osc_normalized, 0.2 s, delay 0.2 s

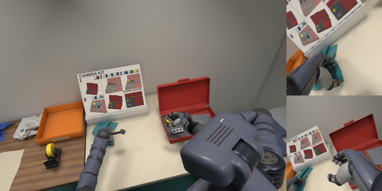R 524 -95 201, 55 67 -50, 77 -63 0, 40, tips 15 19 124, 21 74 125, 4 74 125, -13 75 122, -27 77 109. L 685 219 20, 4 0 -100, -98 18 -4, 39, tips 15 -20 124, 21 -73 125, 4 -73 125, -13 -74 122, -28 -76 109. Base. Camera -77 249 977, 72 -26 -64, -39 -92 -7

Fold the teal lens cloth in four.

[0.000, 0.000, 0.000, 0.000, 0.000, 0.000, 0.17, 0.000, 0.000, 0.000, 0.000, 0.000, 0.000, 0.000, 0.000, 0.000, 0.000, 0.000, 0.000, 0.000, 0.000, 0.000, 0.000, 0.000, -0.011, 0.000, 0.000, 0.000, 0.57, 0.010, -0.101, -0.022, 0.000, 0.053, -0.010, 0.000, 0.028, -0.006, 0.000, 0.018, 0.000, 0.000, 0.015, 0.000, 0.000, 0.000, 0.000]
